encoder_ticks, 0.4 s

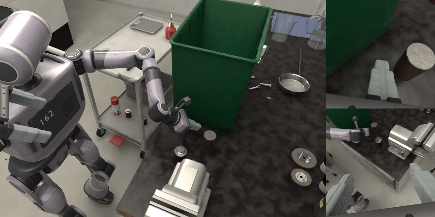R joints 134 51 -66 96 -59 95 20, 350 -188 458, 49 53 -69, 72 -69 -2, 94. L joints 92 31 -100 89 -139 88 99, 612 248 69, 63 46 -63, 58 -81 -1, 0. Torso joints 371. Camera 739 -416 870, -27 64 -72, 92 39 0
3571,2631,1301,3143,1372,3124,2276,94,3100,2396,909,3066,470,3050,3175,0,371

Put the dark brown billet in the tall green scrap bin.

3570,2631,1301,3144,1372,3123,2276,94,3138,2420,941,3094,513,2946,3020,71,371
